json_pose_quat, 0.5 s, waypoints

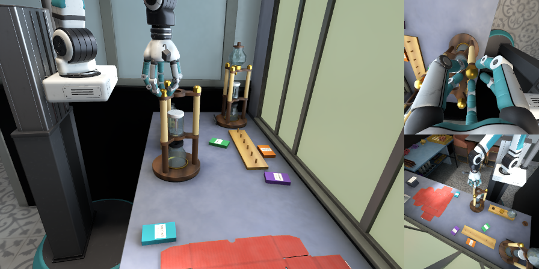R 360 -254 335, 0 0 -100, -64 77 0, 37, tips 0 -26 146, 25 -8 146, 16 21 147, -16 22 146, -25 -8 147. Base. Camera 326 -981 531, 20 88 -43, 98 -20 4
{"arm": {"position": [0.360, -0.254, 0.335], "rotation": [0.001, -0.340, 0.940, 0.002], "gripper": 0.037, "thumb": [0.000, -0.026, 0.146], "index": [0.025, -0.008, 0.146], "middle": [0.016, 0.021, 0.147], "ring": [-0.016, 0.022, 0.146], "little": [-0.025, -0.008, 0.147]}, "base": [0.000, 0.000, 0.000]}

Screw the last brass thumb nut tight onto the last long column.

{"arm": {"position": [0.359, -0.253, 0.335], "rotation": [0.001, -0.269, 0.963, 0.002], "gripper": 0.024, "thumb": [0.000, -0.019, 0.147], "index": [0.018, -0.006, 0.147], "middle": [0.011, 0.016, 0.147], "ring": [-0.012, 0.016, 0.147], "little": [-0.018, -0.005, 0.147]}}
